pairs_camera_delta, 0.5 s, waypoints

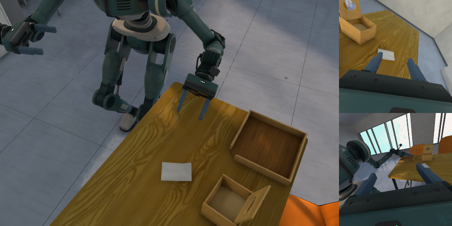R -418 -247 927, 99 13 -1, -10 78 -62, 110. L 70 -3 918, -37 90 -25, -93 -38 0, 68. Camera 1618, 0 -64 -77

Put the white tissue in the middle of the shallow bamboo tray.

R: position x=+0 y=+0 z=+0 | L: position x=-43 y=+161 z=-1 rotation rx=+13.3 ry=+3.9 rz=-20.4 grip=-14
